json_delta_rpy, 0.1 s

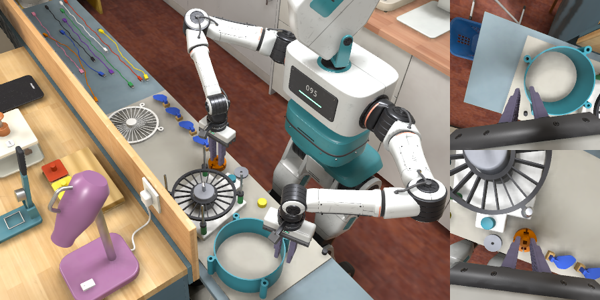R 367 -191 42, 0 0 -100, 25 -97 0, 26. L 466 279 119, 0 0 -100, 47 -88 0, 26. Base. Camera 1010 739 1272, -41 -56 -72, -81 58 1

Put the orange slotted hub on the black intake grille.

{"right": {"position": {"x": 0.0, "y": -0.1, "z": 9.1}, "grip": 0.14}}
